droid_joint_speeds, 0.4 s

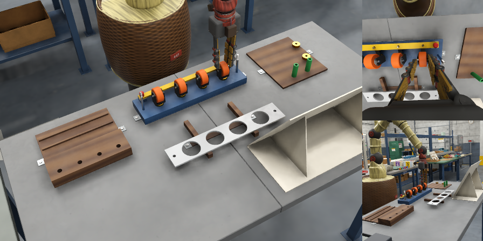R joints 4 2 38 104 0 36 10, 494 -31 106, 0 0 -100, 24 97 0, 34. Torso joints 255. Camera 1237 -832 992, -53 43 -73, 67 74 -5

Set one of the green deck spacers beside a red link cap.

[-0.08, -0.04, -0.11, -0.05, 0.00, 0.21, 0.08, 0.74, 0.000]
